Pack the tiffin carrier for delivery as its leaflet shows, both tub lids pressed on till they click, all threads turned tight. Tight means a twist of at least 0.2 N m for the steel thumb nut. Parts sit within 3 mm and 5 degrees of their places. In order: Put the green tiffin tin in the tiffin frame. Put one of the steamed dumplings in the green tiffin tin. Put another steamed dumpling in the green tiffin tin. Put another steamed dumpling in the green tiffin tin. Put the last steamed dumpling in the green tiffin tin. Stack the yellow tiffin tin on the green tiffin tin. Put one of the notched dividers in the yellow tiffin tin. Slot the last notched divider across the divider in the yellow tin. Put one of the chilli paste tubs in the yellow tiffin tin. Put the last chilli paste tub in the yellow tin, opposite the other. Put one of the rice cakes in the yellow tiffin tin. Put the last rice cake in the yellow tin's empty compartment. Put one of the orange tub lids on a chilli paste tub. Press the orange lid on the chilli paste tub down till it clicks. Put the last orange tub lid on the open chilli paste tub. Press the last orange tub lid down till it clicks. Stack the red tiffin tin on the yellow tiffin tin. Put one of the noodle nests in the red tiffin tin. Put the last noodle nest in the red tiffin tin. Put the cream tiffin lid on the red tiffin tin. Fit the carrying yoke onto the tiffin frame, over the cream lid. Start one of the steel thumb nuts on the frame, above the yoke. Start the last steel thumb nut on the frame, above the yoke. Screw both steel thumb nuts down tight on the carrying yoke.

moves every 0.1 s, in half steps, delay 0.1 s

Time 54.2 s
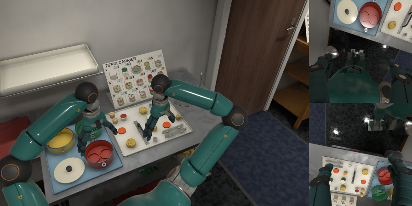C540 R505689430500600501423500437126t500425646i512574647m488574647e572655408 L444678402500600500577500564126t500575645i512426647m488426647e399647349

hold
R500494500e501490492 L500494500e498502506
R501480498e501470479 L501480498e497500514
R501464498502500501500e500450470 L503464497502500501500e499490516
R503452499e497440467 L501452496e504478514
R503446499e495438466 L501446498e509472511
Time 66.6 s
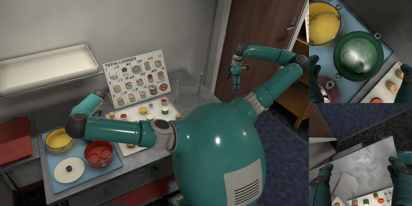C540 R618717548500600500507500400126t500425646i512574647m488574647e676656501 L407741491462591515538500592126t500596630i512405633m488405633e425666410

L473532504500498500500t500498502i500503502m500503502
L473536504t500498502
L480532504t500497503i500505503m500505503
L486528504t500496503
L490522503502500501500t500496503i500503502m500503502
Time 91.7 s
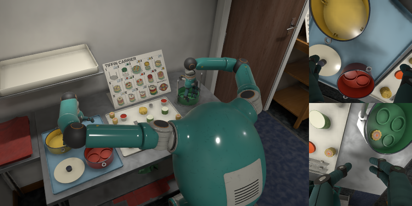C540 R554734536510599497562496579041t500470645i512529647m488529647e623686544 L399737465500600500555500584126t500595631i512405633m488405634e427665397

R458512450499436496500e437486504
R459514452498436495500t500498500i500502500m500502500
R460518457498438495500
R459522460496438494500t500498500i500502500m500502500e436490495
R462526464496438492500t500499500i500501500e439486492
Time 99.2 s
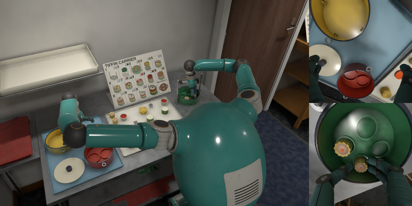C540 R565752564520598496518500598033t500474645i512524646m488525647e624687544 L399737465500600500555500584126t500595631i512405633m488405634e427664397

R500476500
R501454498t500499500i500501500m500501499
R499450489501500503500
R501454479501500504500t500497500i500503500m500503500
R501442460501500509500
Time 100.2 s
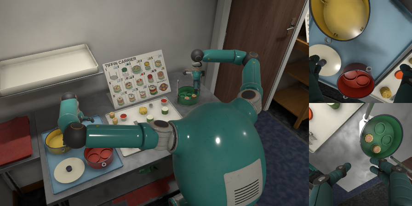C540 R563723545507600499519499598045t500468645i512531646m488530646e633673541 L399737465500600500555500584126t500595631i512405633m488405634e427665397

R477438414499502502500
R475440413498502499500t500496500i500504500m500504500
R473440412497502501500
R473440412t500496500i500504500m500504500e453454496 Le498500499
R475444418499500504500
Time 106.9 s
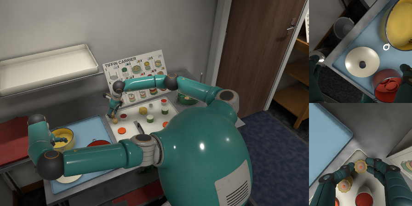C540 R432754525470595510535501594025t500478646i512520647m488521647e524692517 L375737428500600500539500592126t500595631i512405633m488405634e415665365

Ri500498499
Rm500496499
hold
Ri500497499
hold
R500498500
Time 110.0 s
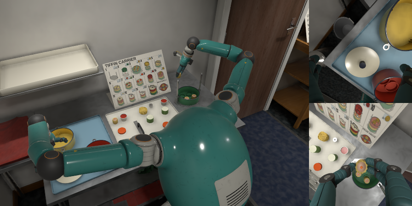C540 R540712569472595513542500591023t500481645i512520646m488521647e623667532 L376737428500600500539500592126t500595631i512405633m488405634e415665365

R527604503500502500500
R515606501
R508600501
R504578499
R501552498
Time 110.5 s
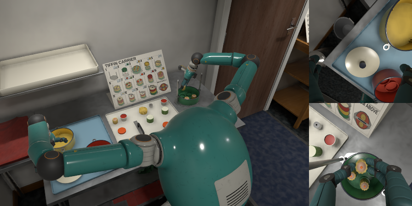C540 R547739571472595513543500590023t500481645i512520646m488521647e628672530 L375737428500600500539500592126t500595631i512405633m488405634e415665365

R501526498
hold
hold
hold
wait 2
Rt500503499i500498500m500495498
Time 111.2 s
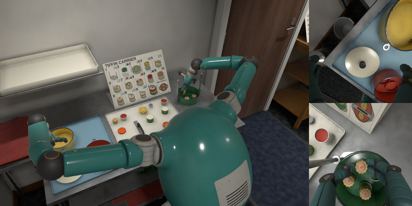C540 R547746570472595513543500590023t500481645i512520646m488521647e628674530 L375737428500600500539500592126t500595631i512405633m488405634e415665365

hold
hold
R497514501
R497528501
R500530500
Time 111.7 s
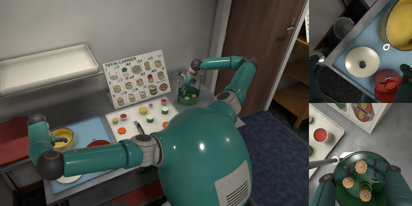C540 R547748571472595513543500590022t500480645i512519646m488520646e628674531 L375737428500600500539500592126t500595631i512405633m488405634e415665365

R500524500
R501514498
Rm500498500
Rt500501500i500499500m500499500
R500502500t500499500i500501500m500501500
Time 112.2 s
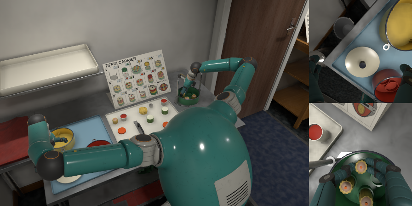C540 R547752571472595514543500590022t500480645i512519646m488521646e627676531 L375737428500600500539500592126t500595631i512405633m488405634e415665365

Rt500498500i500502500m500502500
Rt500497500i500504500m500504500
Rt500497500i500504500
Rm500505501
hold
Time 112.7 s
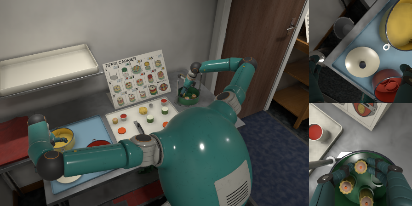C540 R547752570472595514543500590029t500476645i512523646m488522645e627676531 L375737428500600500539500592126t500595631i512405633m488405634e415665365

Rt500498500i500501500m500501501
Ri500501500
Ri500501500
Rt500499500
hold
R500496500
R500476500
R501456498
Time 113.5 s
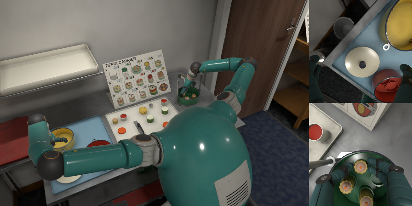C540 R547751570472595513543500590033t500474645i512525646m488525647e627676531 L375737428500600500539500592126t500595631i512405633m488405634e415665365

R505454480500498500500
R506460458498496499500t500499500i500501500m500501500
R504454434499494497500
R498446415497492497500t500498500i500502500m500502500
R478448404497490497500t500499500
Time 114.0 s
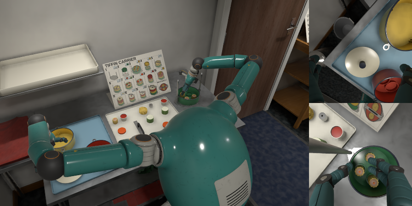C540 R547738559473595512540500592035t500473646i512525647m488525647e631670527 L375737428500600500539500592126t500595631i512405633m488405634e415665365

R457456405498488495500t500498500i500502500m500502500e478488514
R431472419498488495500t500499500
R408486435499486497500t500499500
R395502447499486497500t500499500i500501500m500501500
R389510460499486497500i500501500m500501500
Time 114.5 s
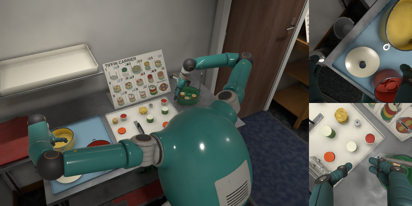C540 R529730537475596508529500596039t500471646i512528647m488527647e621670534 L375737428500600500539500592126t500595631i512405633m488405634e415665365

R386514467499488497500t500499500i500501500m500501500
R385518473500488500500t500499500i500502500m500502500e375522527
R386522476500486500500t500499500
R386522476500486500500t500498500
R385524477503486499500
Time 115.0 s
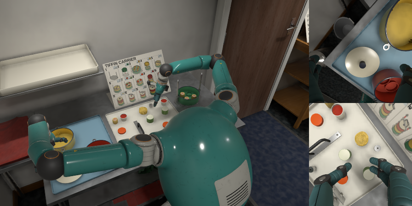C540 R497735529476597504517500599042t500470646i512529647m488529647e587677544 L375737428500600500539500592126t500595631i512405633m488405634e415665365

R386522476503486499500i500501500m500501500
R386520474500484500500t500499500
R388520470500482500500t500499500i500502500m500502500
R389518466500482500500t500499500
R390514462500480500500t500499500
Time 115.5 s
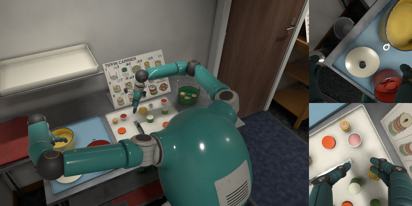C540 R465741522478598501501500600045t500468646i512531647m488531647e554684539 L375737428500600500539500592126t500595631i512405633m488405634e415665365

R394514457500478500500t500499500m500501500
R405512457502480501500
R428510465502486501500
R451506477499490502500
R476504490
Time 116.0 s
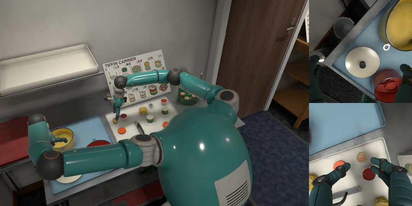C540 R440744511480598497485500599047t500467646i512532647m488532647e528687522 L375737428500600500539500592126t500595631i512405633m488405634e415665365

hold
R499500502
hold
hold
hold
R499512504t500503500i500498500m500498500
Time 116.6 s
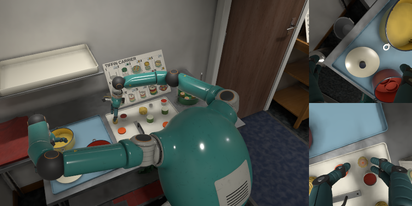C540 R439745510479598496483500599047t500467646i512532647m488532647e525687519 L375737428500600500539500592126t500595631i512405633m488405634e415665365

R497524508t500504499i500497499m500497499
R498528506502500501500t500501500i500499500m500499500
R499528504t500504500i500497500m500497500
R499528502t500502500
R499524502i500499500m500498500
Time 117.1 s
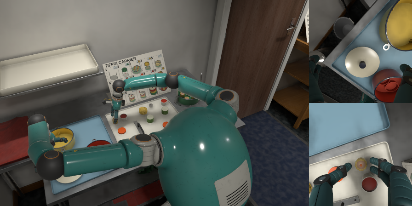C540 R438751512479598497483500599041t500471645i512529646m488529646e525690519 L375737428500600500539500592126t500595631i512405633m488405634e415665365

R498514499t500504499i500497499m500496499
Rt500501500i500499500m500499500
Rt500504500i500497500m500497500
Rt500502501
Rt500510500i500490500m500490500
Rt500501500i500499500m500499500
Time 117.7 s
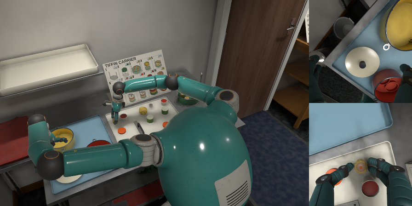C540 R438754512479598497483499599033t500475645i512525646m488525646e524692518 L375737428500600500539500592126t500595631i512405633m488405634e415665365

Rt500504499i500497500m500497500
Rt500502499m500498499
Rt500504499i500497499m500496499
hold
hold
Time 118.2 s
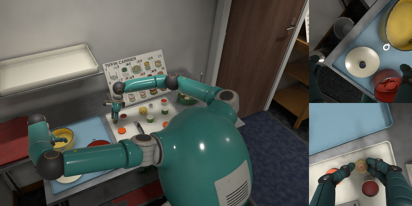C540 R438754512479598497483499599025t500479645i512521646m488522646e524692518 L375737428500600500539500592126t500595631i512405633m488405634e415665365

R503470503501502498500i500498500
R510442508499504497500
R530434523499516497500
R554442540498530493500
R574452555499540491500t500503499m500496499
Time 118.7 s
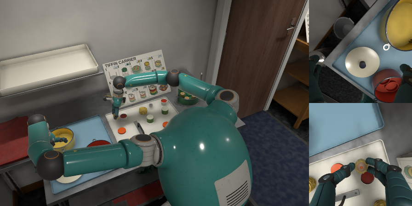C540 R440745513480598497486500599024t500479645i512521646m488522646e527687521 L375737428500600500539500592126t500595631i512405633m488405634e415665365

R584460563499544491500t500504499
R587464568499544491500
R586464570501544492500
R583462571501542492500e569466534
R582460570500540494500
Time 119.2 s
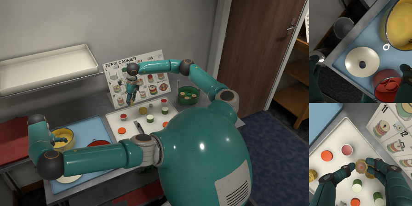C540 R464732531487599504530500595023t500480645i512520646m488521646e546679535 L375737428500600500539500592126t500595631i512405633m488405634e415665365

R583460571502538494500
R583462571502538494500
R586468570501540496500
R591476567501544496500
R595486562503544497500
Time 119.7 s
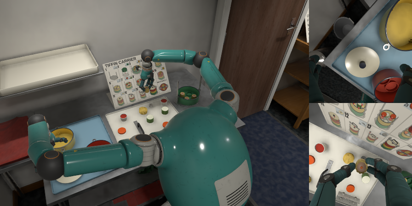C540 R488722550494599509564497577023t500480645i512520646m488521646e566671541 L375737428500600500539500592126t500595631i512405633m488405634e415665365

R598496559503548499500
R600510553503550499500
R604522548504552499500
R605532540504552501500e589502494
R602538535504552501500e584498489
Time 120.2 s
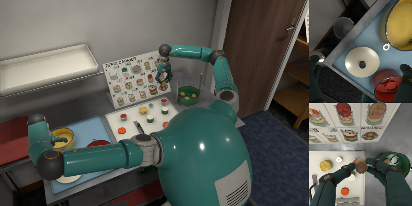C540 R517722566500599513592495540023t500480645i512520646m488521646e590671543 L375737428500600500539500592126t500595631i512405633m488405634e415665365

R601544533506552502500
R598548529506552502500
R598552527506552502500
R595552524505550504500
R580546519505542504500
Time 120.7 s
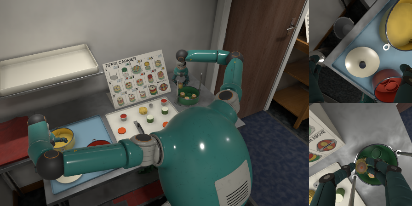C540 R545735574505598517599497490023t500480645i512520646m488521646e612672538 L375737428500600500539500592126t500595631i512405633m488405634e415664365

R559538512504532501500
R533532507502518501500
R512528502502508501500
R503516499
R500506500
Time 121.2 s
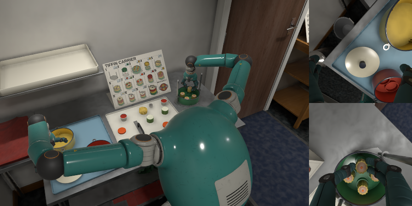C540 R559745577507598519594500465023t500481645i512520646m488521646e621673535 L375737428500600500539500592126t500595631i512405633m488405634e415664365

hold
Ri500497499
hold
hold
Rt500502500i500499500
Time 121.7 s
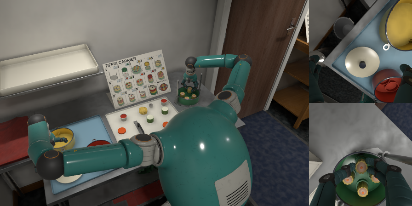C540 R559746577507598519594500465023t500480645i512520646m488521646e621674535 L375737428500600500539500592126t500595631i512405633m488405634e415664365

Rm500497500
hold
Ri500498500
R500502500t500503499
R500512500
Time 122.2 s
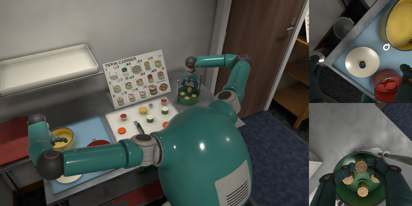C540 R559746577507598519594500465023t500480645i512520646m488521647e621674535 L375737428500600500539500592126t500595631i512405633m488405634e415664365

R501524498
R501528498
R500524500499500502500
R500514500
Rt500502499
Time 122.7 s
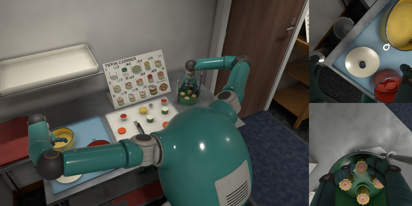C540 R559752577507598519594500465022t500480645i512520646m488521647e620676535 L375737428500600500539500592126t500595631i512405633m488405634e415664365

Rt500501500i500499500m500499500
Rt500499500i500501500m500501500
Rt500498500i500503500m500503500
Rt500496500i500504500m500504500
Rt500496500i500505500m500504500
Rt500496500i500503500
Rm500501500
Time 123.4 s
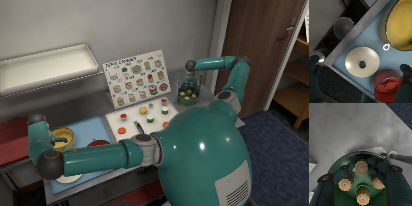C540 R559752577507598519594500465030t500476645i512523646m488524647e620676535 L375737428500600500539500592126t500595631i512405633m488405634e415664365

hold
hold
R505470491498500499500 L498502525502500507500
R510440478496500501500 L496504554506500515500
R517422457495500502500 L496506575508500520500
R525420439491500501500 L492508586511498525500
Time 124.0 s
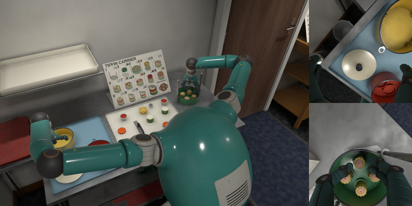C540 R560745574506598518594500465034t500474645i512525647m488526647e623673534 L375737434495600502539500592126t500595631i512405633m488405634e414665368

R539418431489500502500 L492510597512498527500
R549426430485500506500 L492510597510498527500
R554432434484500505500 L492510590511498525500
R552440440484500503500 L494508580509498522500
R542454453486500504500 L496508562507500517500
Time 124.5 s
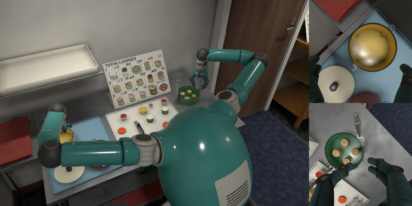C540 R571725556502600508594501465034t500474645i512525647m488526647e637663520 L373740459471595512538500593126t500595631i512405633m488405634e409670381

R528468467489500502500 L496504541506500513500
R513484481 L498502518
L500502506501500503500
R500500500
hold
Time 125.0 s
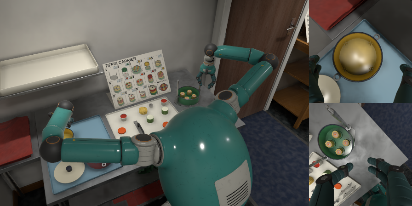C540 R577717547500600500594500465034t500474645i512525647m488526647e643660513 L372741469462591515537500593126t500595631i512405633m488405634e407672388

hold
hold
L486516497
L473534497498498499500t500498502i500503501m500503501
L475540500t500497502i500503502m500501501
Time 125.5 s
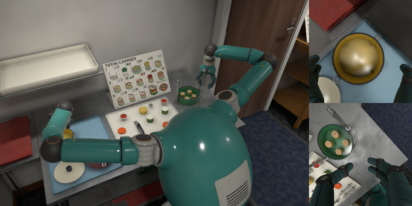C540 R577717548500600500594500465034t500474645i512525647m488526647e643660513 L370743469462591515537500593126t500595631i512406633m488405634e407673388

L480534502i500503502m500502500
L484528503t500498502i500503502m500502501e498502512
L490522503t500493505i500507504m500506504e499504508
L497510503t500501500i500502501m500501501e499506504
Lt500494503i500505503m500506504
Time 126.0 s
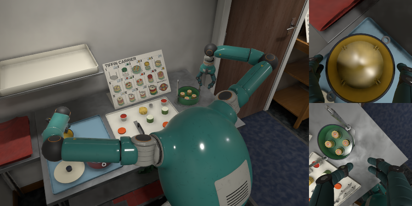C540 R577717548500600500594500465034t500474645i512525647m488526647e643661513 L365751470462592514537501593126t500590636i512412637m488410636e406676391

L500500500t500502499i500497499m500499500
Lt500497503i500501502m500504503
Lt500491506i500509506m500511507
Lt500488508i500513508m500513508
Lt500487507i500513507m500513507
Lt500496502i500501500m500504502
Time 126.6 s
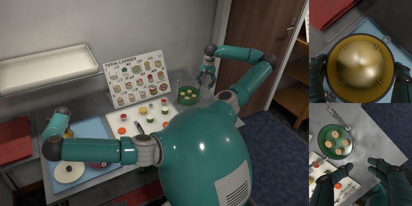C540 R577717548500600500594500465034t500474645i512525647m488526647e643661513 L365751470462591514537500593126t500585640i512419642m488417641e406676391

Lt500486505i500507502m500512504
Lt500475509i500515505m500520507
Lt500472509i500518506m500522507
Li500518506
Lm500521508
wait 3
L500482500
L504462501
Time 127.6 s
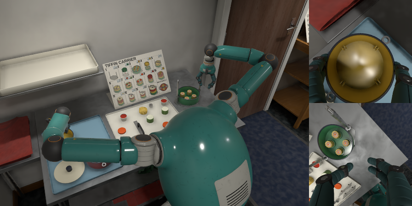C540 R577717548500600500594500465034t500474645i512525647m488526647e643661513 L365751470462591515537500593126t500582641i512421643m488419642e406676391

L524456510500504500500
L549466519500508500500
L572462531498512499500
L589456537498514499500
L600454541498516499500
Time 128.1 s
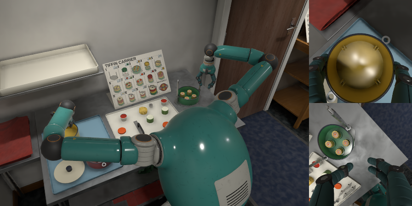C540 R577717548500600500594500465034t500474645i512525647m488526647e643661513 L375741474463592516542501591126t500582641i512421643m488419642e407673391

L602454541498518499500e500484530
Re498494499 L604454542498518499500e502480537
Re499504502 L602454541498518499500e504482544
L603458540497518497500e505486548
L605452540499518497500m500523508e507482553
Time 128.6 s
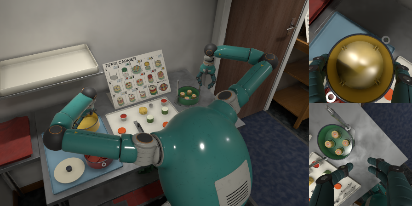C540 R577718547501600500594499465034t500474645i512525647m488526647e643661513 L404729485466592521556502583126t500582641i512421643m488419642e407669400

L605454540501518498500
L601458539501518498500
L603458540501518498500
L605456538503518499500
L603456538503518499500e529474569
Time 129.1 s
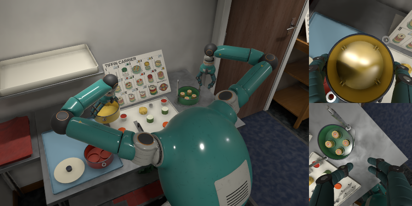C540 R577717548500600500594500465034t500474645i512525647m488526647e643661513 L433716496471592526570501572126t500582641i512421643m488419642e411664416

L603456540501518498500e536470574
L603456540500516500500e540474575
L605456540502516501500e550470576
L599456538502518501500
L591460536502516501500
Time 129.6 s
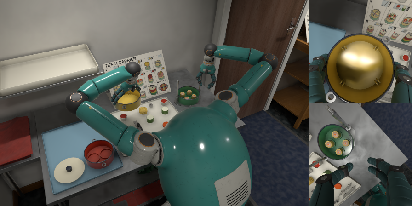C540 R577717548500600500594500465034t500474645i512525647m488526647e643661513 L463704507476592532580500560126t500582641i512421643m488419642e422657437

L573470527502512501500
L549478519502508501500
L524488510
L506496502501502498500
hold
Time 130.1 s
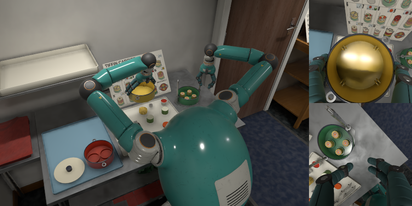C540 R577717548500600500594500465034t500474645i512525647m488526647e643661513 L480697513479591535586500551126t500582641i512421643m488419642e432652448

hold
hold
B500495495
B499488488
B498481480
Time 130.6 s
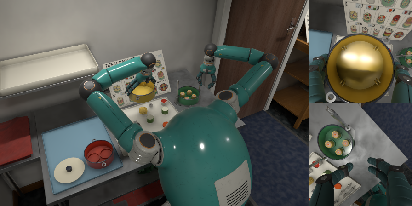C540 R578717548500600500593500464034t500474645i512525647m488526647e644661513 L480697513480591535586499550126t500582641i512421643m488419642e433652449

B497475474
B497471470
B497469469
B497471470
B497475474
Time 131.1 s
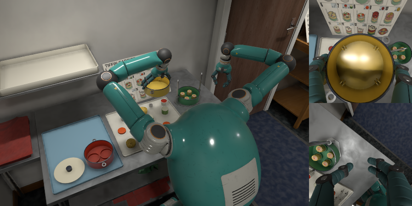C540 R604717550500600500589500455034t500474645i512525647m488526647e666661509 L504697526483591537591500542126t500582641i512421643m488419642e449652466

B498480479
B499487486
hold
hold
hold
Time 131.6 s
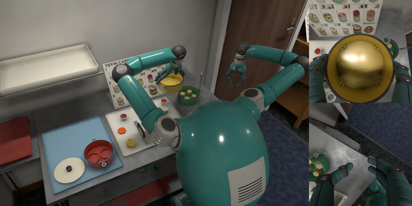C540 R622718551500600500586500449034t500474645i512525647m488526647e681661505 L520697533486591538594500535126t500582641i512421643m488419642e461652477

hold
hold
hold
hold
hold
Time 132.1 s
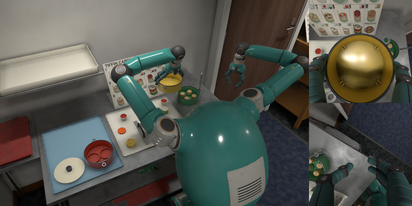C540 R621717550500600500586500449034t500474645i512525647m488526647e680661505 L519697533486591538594500535126t500582641i512421643m488419642e461652477

L511498529498514499500t500475508i500518506m500524508
L523498561496530501500
L531498589494542500500
L536496605496548499500
L538498610499552497500
